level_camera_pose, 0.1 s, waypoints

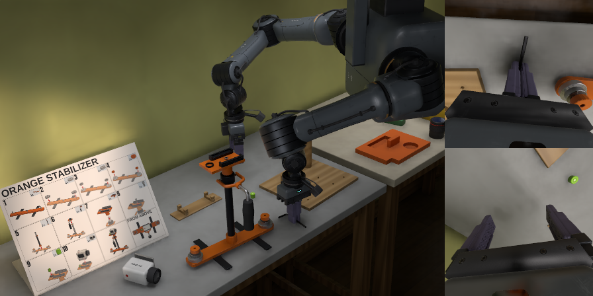R -9 945 1797, 0 100 0, 16 0 -99, 94. L 158 1037 1526, 0 100 0, -85 0 -53, 5. Base. Camera 1049, -3 46 89, 100 6 0
R498736699500600500516500401094 L539759632500600500415500447005 B500500500

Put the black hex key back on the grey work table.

L539759632500600501415500447018
